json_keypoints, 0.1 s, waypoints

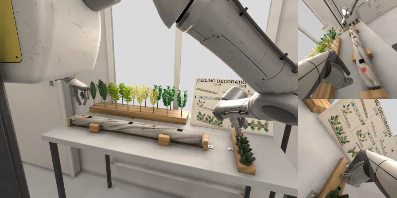R 604 -566 9, -3 -34 -94, 100 -10 0, 0, tips 17 41 134, 18 58 136, 7 47 81, -11 44 72. L 645 303 85, 0 0 -100, -21 98 0, 1, tips 16 -38 135, 17 -63 136, 7 -47 80, -11 -44 72. Base. Camera -234 -334 397, 93 24 -27, 24 -97 0
{"right": {"points": [607.8, -525.5, 121.8, 593.9, -565.4, 9.1, 613.8, -567.3, 9.1], "thumb": [17.0, 41.3, 134.2], "index": [17.7, 57.8, 135.9], "middle": [6.7, 47.0, 80.5], "ring": [-10.8, 43.6, 71.5]}, "left": {"points": [645.6, 302.6, 205.3, 642.9, 313.1, 85.3, 647.4, 292.2, 85.3], "thumb": [16.4, -37.5, 134.5], "index": [17.4, -63.0, 135.6], "middle": [6.9, -47.1, 80.1], "ring": [-11.0, -43.7, 71.6]}, "base": [0.0, 0.0, 0.000]}

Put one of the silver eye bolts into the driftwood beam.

{"right": {"points": [607.4, -523.5, 129.8, 593.3, -563.4, 17.1, 613.5, -565.4, 17.1], "thumb": [17.7, 48.1, 132.0], "index": [18.8, 50.3, 133.0], "middle": [6.6, 46.5, 80.0], "ring": [-10.8, 42.9, 71.4]}, "left": {"points": [646.1, 301.8, 204.8, 643.4, 312.3, 84.9, 648.0, 291.4, 84.8], "thumb": [16.2, -37.7, 134.5], "index": [17.2, -63.8, 136.1], "middle": [6.9, -47.1, 80.7], "ring": [-11.0, -43.7, 71.7]}, "base": [-0.1, -0.3, 0.000]}
